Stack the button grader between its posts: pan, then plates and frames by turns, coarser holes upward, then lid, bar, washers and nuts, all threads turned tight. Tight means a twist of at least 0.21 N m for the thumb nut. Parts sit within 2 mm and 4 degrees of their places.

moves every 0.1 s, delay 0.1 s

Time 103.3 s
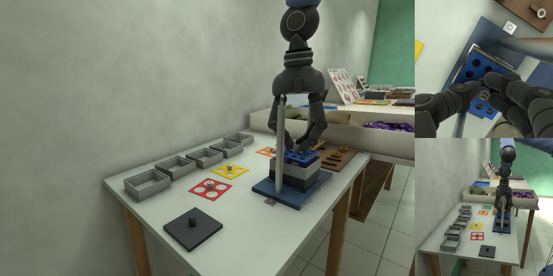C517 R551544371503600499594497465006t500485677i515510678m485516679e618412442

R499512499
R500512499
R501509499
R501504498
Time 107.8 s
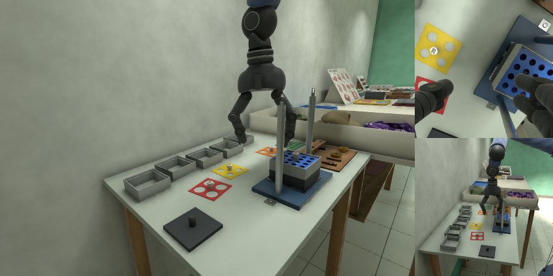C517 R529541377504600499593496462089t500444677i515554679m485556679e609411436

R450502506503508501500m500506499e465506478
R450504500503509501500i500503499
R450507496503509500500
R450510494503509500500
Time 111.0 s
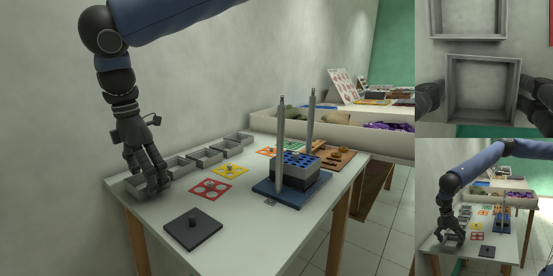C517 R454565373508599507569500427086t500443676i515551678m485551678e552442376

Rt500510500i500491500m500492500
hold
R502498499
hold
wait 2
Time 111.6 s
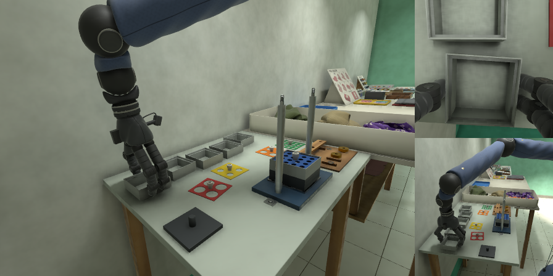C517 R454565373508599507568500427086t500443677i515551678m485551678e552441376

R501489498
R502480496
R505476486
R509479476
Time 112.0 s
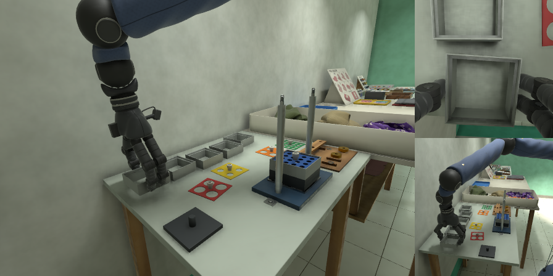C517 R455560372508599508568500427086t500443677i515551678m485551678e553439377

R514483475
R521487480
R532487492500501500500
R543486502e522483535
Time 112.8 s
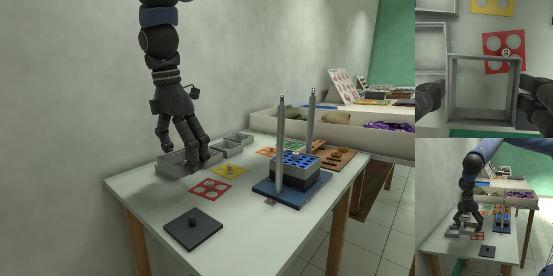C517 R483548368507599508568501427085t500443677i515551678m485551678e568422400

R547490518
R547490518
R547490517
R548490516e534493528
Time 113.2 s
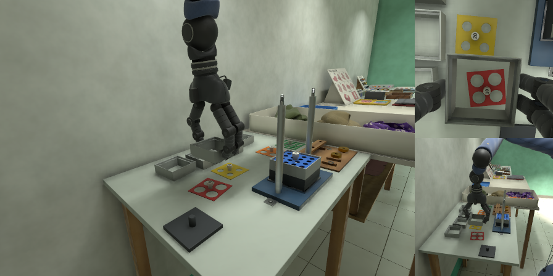C517 R503544377507599508568501427085t500443677i515551678m485551678e584417418

R549490513e535492526
R549489510e536493525
R550490505
R549490498
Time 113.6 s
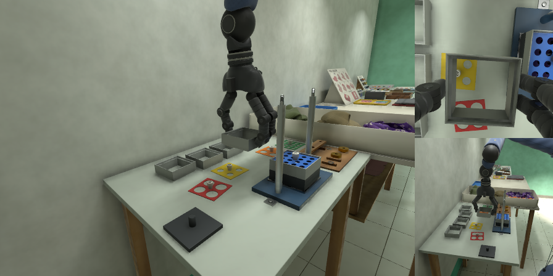C517 R525540384507599508568501427085t500443677i515551678m485551678e600413431

R545490485
R540492473e512495505
R533497467
R527502467
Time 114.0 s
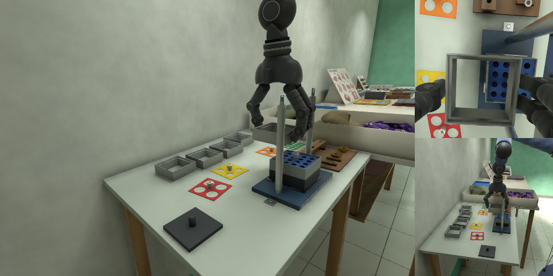C517 R544537377507599508568501427085t500443677i515551678m485551678e611411438

R517508477
R509511487
R504507494
hold
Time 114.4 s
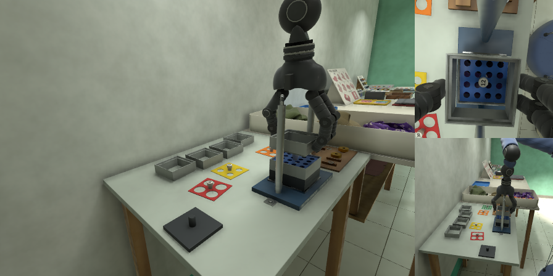C517 R551541369508599508568500427085t500443677i515551678m485551678e609412437

hold
hold
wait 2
R500499499
hold
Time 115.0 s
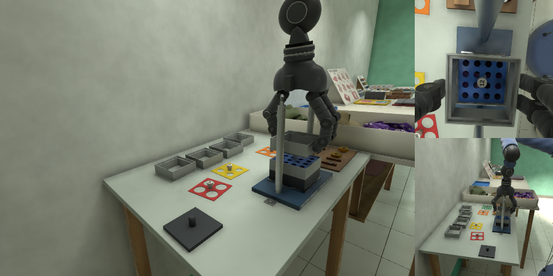C517 R551541369508599508568500427085t500443677i515551678m485551678e609413437

R500499498
hold
hold
R501508499
R501516498
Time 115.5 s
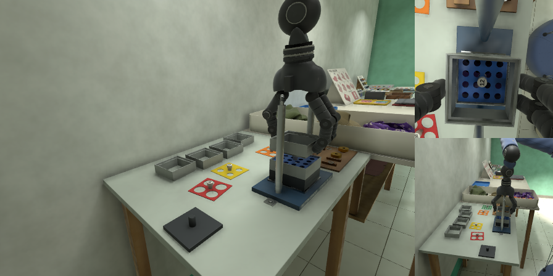C517 R551541369508599508568500427085t500443677i515551678m485551678e609413437

R500516498e495509500
R500510499
R501503499
hold
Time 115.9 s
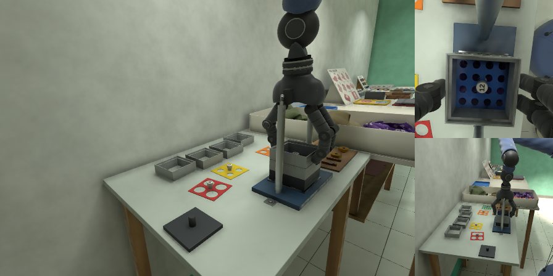C517 R550548369508599508568500427085t500443677i515551678m485551678e606416436

hold
R500500499
hold
hold
hold
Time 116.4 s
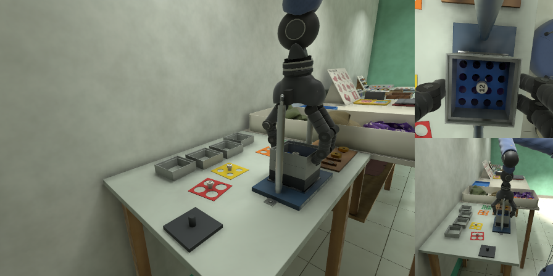C517 R551548369508599507568500427086t500443676i515551678m485551678e606416437

hold
Rt500505500i500496500m500496500
R500500499t500501500i500499500m500499500
Rt500498500i500502500m500502500
R500499499t500497500i500503500m500503500
R501491499t500496500i500504500m500504500
R501482499t500493500i500510500m500510500
R501479499t500495500m500510500
R501483498i500507500
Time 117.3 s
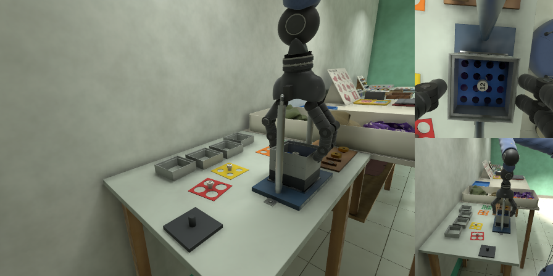C517 R550545369508599507568500427096t500438677i515557678m485556678e608415437

R501490498
R500496499
hold
hold
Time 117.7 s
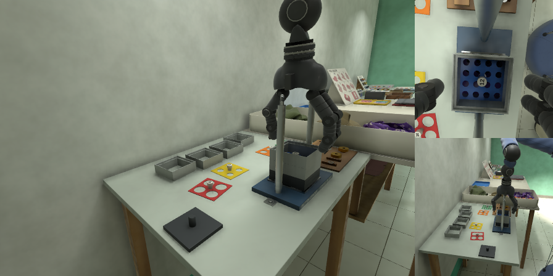C517 R551540369508599508568500427106t500435677i515563678m485563678e609412437

hold
hold
R498493505t500512500i500492500m500492500
R494488514t500516500i500489500m500489500
R489489526t500513500i500489500m500489500e513496506
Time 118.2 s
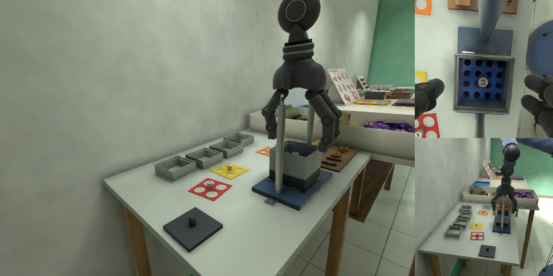C517 R550539370508599508568500427102t500438677i515562678m485562678e610412437

R484493537t500505500i500488500m500488500
R483496543500497500500i500488500m500488500
R486499546499495501500t500504500i500488500m500488500
R495503546499494502500t500511500i500488500m500488500e525507515
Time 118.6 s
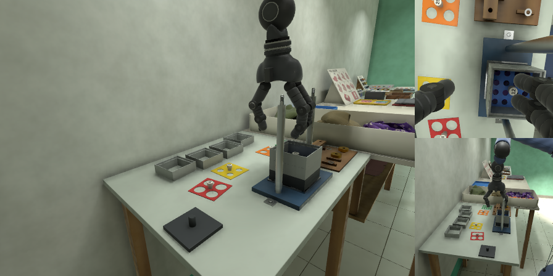C517 R543536385508599507569499428075t500449677i515547678m485547678e616411441

R505507546499493502500t500512500i500488500m500488500e529508516
R517510541499492502500t500512500i500488500m500488500e535512519
R528513537499492501500t500512500i500489500m500489500e540516521
R532514534499492501500t500511500i500494500m500494500e543516520
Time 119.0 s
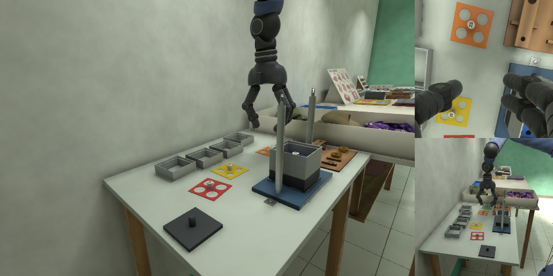C517 R544540405506600504576498436049t500461677i515533678m485533678e629415448

R533514533499492501500t500505500i500496500m500496500e544516518
R533513534499493501500e544517516
R533513534498493501500t500503499i500496499m500496499e544518514
R533513534498492501500t500502500i500500499m500499500e545518512
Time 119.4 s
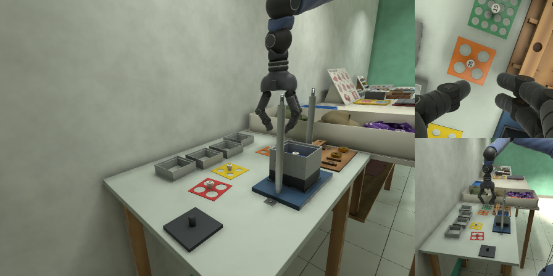C517 R557547422504600502584498445033t500471677i515526678m485526678e648421457

R532512534498492501500t500502500e543518510
R530511532499493500500i500501500m500501500e538517508
R527510528499495500500e531514505
R520507520500497500500
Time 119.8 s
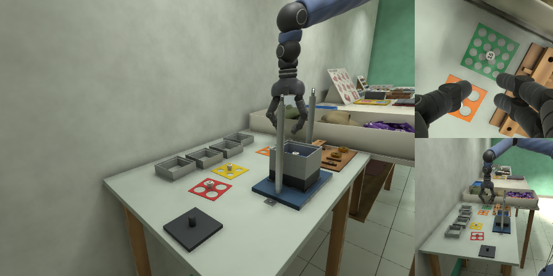C517 R572554439503600499590497457030t500473677i515525678m485525678e670430463

R513503513
R506501506
hold
hold
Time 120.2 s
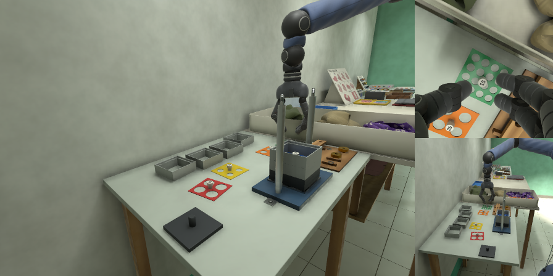C517 R577556445503600499591497458030t500473677i515525678m485525678e675432463

hold
R501504499t500505500i500496500m500495500
R501510499e499512502
R500514499t500505500i500496500m500495500e500517503
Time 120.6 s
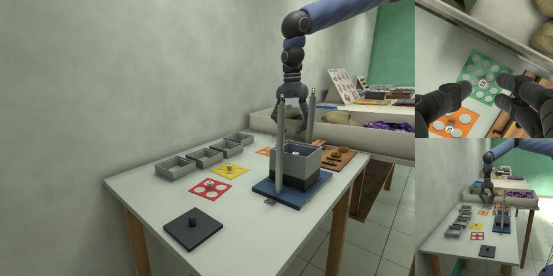C517 R577557445503600499591497458029t500474677i515525678m485525678e674432463

R500515499t500505500i500496500m500495500
R500513499t500505500i500496500m500495500
R500510499t500505500i500496500m500495500
R501505499t500505500i500496500m500495500
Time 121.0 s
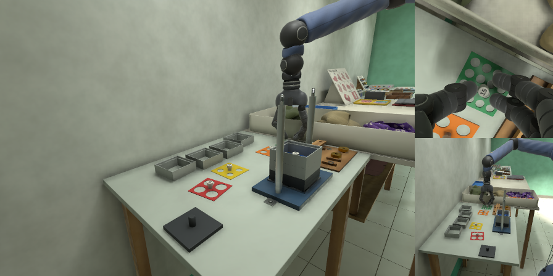C517 R577564445503600499591496458016t500481677i515519678m485518678e673437464

R501501499t500505500i500496500m500495500
Rt500499500i500496500m500500499
Ri500496501
Ri500496500m500500499
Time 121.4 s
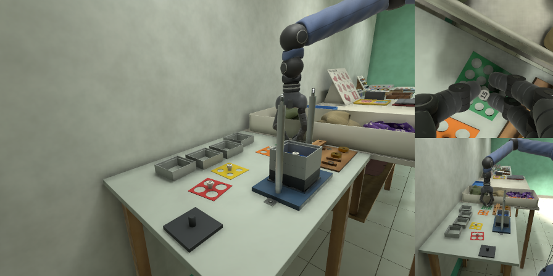C517 R577565445503600499591497458009t500484677i515515678m485516679e673438464

Ri500495500
Ri500494500m500501501
Rt500501500i500498500m500501500
Rt500504499i500499499m500498500
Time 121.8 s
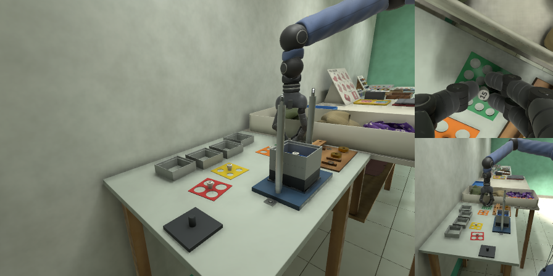C517 R577566445503600499591497458009t500482677i515510678m485516678e673438464

hold
R500497498
R500488498m500497499
R498479498
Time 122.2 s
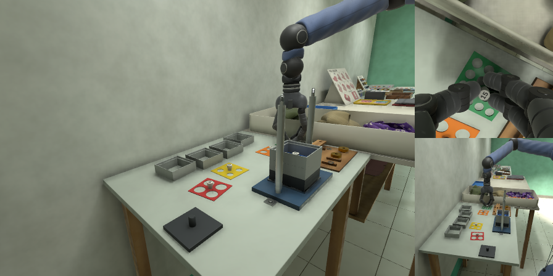C517 R577565445503600499591497458006t500484676i515508677m485516678e673438464

R488474494
R476473488
R467475481500499500500e466484495
R463479476e461482493
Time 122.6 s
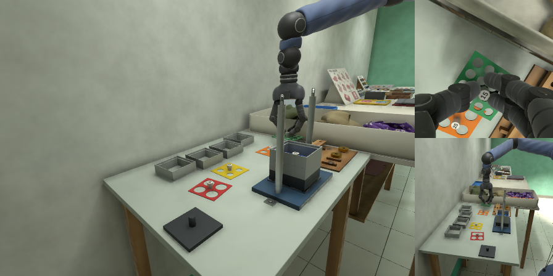C517 R571555442503600499591497458006t500484676i515509677m485516678e669434463

R463481471500499500500
R467483466500498500500
R470483463
R472483462500499500500e466488490
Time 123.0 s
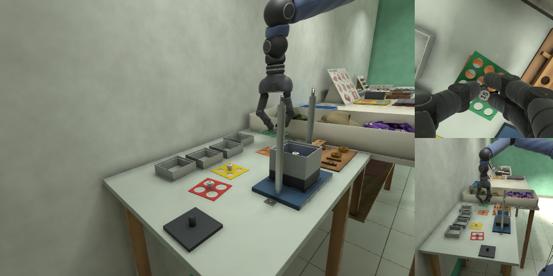C517 R556548430503600499592497460006t500484676i515509677m485516678e652426459

R472484461e464487488
R472484459499499500500e465489487
R476485458499499500500e468491487
R480485457500499500500e470492487
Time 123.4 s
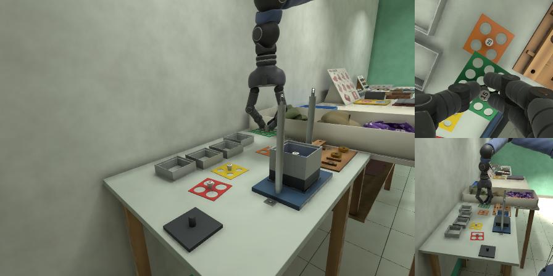C517 R544541412503600499592496461006t500484676i515509677m485516678e636420453

R486487454500498500500e473493488
R494490451e477494489
R505493452e484496492
R515496454e491499496
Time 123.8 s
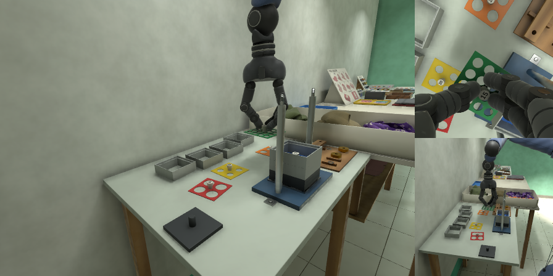C517 R538536389504600499593497463006t500484676i515509677m485516678e621415445

R522499459e497502500
R526502467e501503502
R523503477e503504503
R516502486e504503503
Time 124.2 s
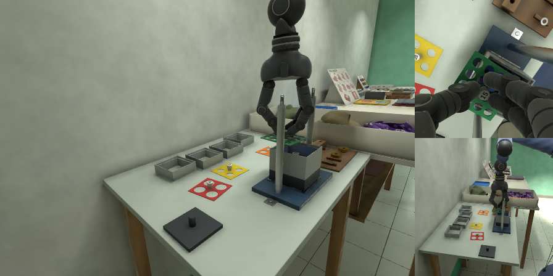C517 R547536375503600499593497463006t500484676i515509677m485516678e620415444

R508500493
hold
hold
hold
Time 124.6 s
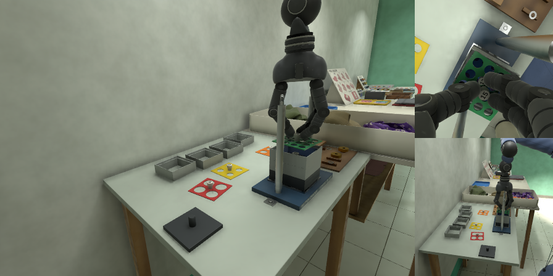C517 R551537371503600499593497463006t500484676i515509677m485516678e620415444

R499502499500495500500
R499506498500492500500
R499507498500495500500
R500507499
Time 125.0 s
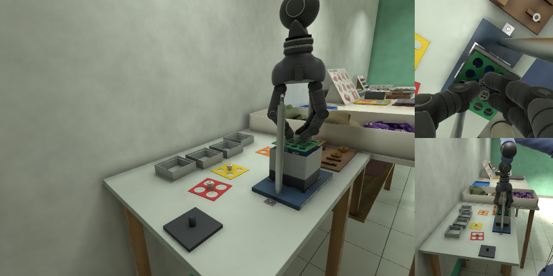C517 R551538371504600499595496469006t500484676i515509677m485516678e619416444

R501508499
R501508499
hold
R501500498
